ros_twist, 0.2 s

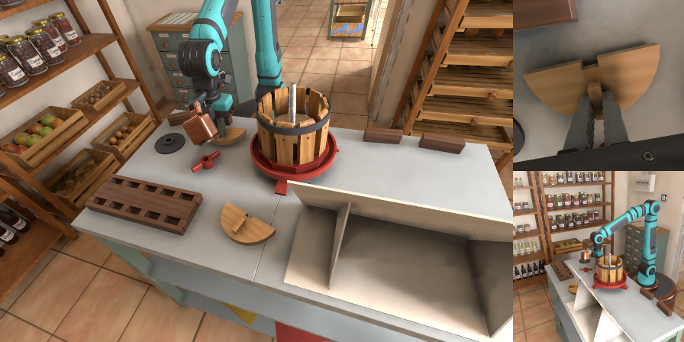R 566 -221 42, 0 0 -100, 36 93 0, 11. Camera 1179 -123 508, -68 0 -74, 11 99 -10

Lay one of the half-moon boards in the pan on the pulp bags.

twist: {linear: {x: 0.016, y: 0.009, z: 0.222}, angular: {x: 0.00, y: 0.01, z: -0.04}}
gripper: {position: 0.000}
